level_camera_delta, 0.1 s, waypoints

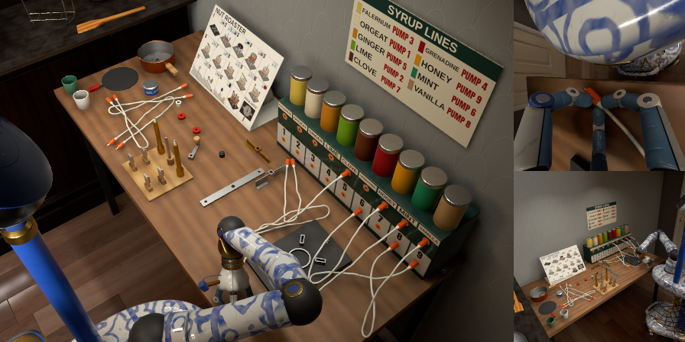R -64 1318 607, 2 81 -58, -3 58 81, 12, tips 0 -19 132, 10 5 133, -10 5 133. Base. Camera 1324, 0 76 65, 100 0 0

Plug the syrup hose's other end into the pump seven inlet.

R500502499500500500488t500504499i495498497m506498496 B500500500
